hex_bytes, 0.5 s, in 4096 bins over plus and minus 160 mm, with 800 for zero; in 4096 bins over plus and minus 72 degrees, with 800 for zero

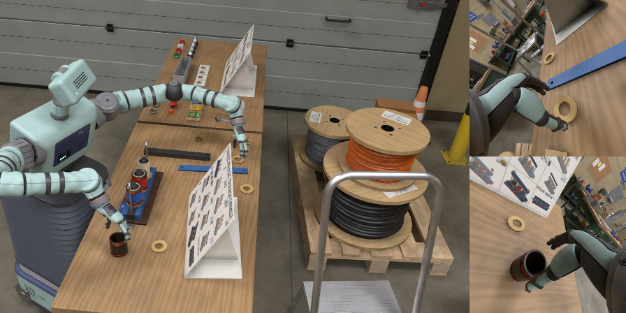R -325 1169 1185, 0 100 0, 83 0 -56, 81, tips 13 -7 104, 18 86 105, 3 86 105. L 89 1213 1762, -1 100 0, -44 0 90, 68, tips 12 1 105, 18 -80 106, 3 -79 106. Base. Camera 2085, 3 58 82, 100 -6 0

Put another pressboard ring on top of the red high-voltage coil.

7F98039DF8008008006578028C78028007338018007218018027FF8008008046CF27E800800800800800800800800800800800800
